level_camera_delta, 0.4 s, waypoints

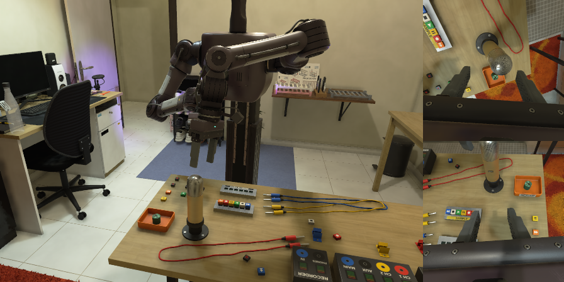R -28 400 928, -5 71 -70, -100 0 7, 44. L -21 370 753, -14 97 -18, -54 -23 -81, 75. Base. Camera 607, 1 38 93, 100 -1 0

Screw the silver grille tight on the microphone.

R499500501500500501500 L520480530473500522500 B500500500
